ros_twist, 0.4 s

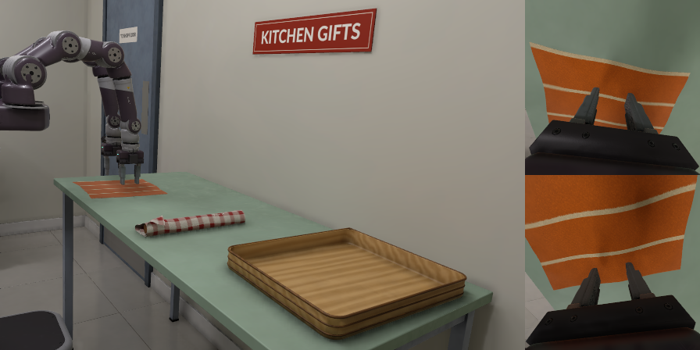R 438 -104 52, 1 -1 -100, 100 -1 1, 47. L 433 93 51, 0 -1 -100, 100 0 0, 47. Base. Camera -131 -1811 444, 57 80 -18, 82 -57 8

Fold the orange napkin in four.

right_twist: {linear: {x: -0.006, y: 0.006, z: -0.011}, angular: {x: 0.00, y: 0.00, z: 0.00}}
right_gripper: {position: 0.047}
left_twist: {linear: {x: 0.005, y: 0.011, z: -0.010}, angular: {x: 0.00, y: 0.00, z: 0.00}}
left_gripper: {position: 0.047}
cmd_vel: {linear: {x: 0.000, y: 0.000}, angular: {z: 0.000}}
